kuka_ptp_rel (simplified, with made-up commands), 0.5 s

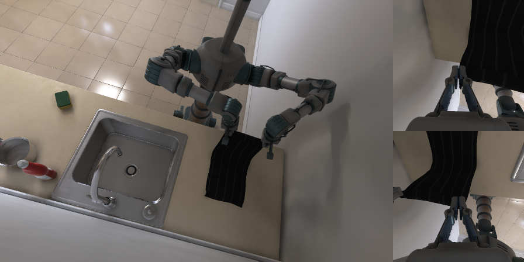R joints 129 11 -99 88 -47 76 -102, 417 90 248, -6 28 -96, -10 -96 -27, 2. L joints 143 41 -121 101 118 -103 42, 440 274 245, -6 28 -96, -11 -96 -27, 1. Torso joints 331. Base. Camera 841 -153 1076, -43 10 -90, -14 98 17

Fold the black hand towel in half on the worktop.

R: PTP_REL {A1 -0.11, A2 -0.17, A3 -0.01, A4 -0.35, A5 -0.05, A6 0.09, A7 -0.15}
R: GRIP(0.0)
L: PTP_REL {A1 -0.11, A2 0.03, A3 -0.02, A4 -0.06, A5 -0.12, A6 0.04, A7 -0.08}
L: GRIP(0.0)
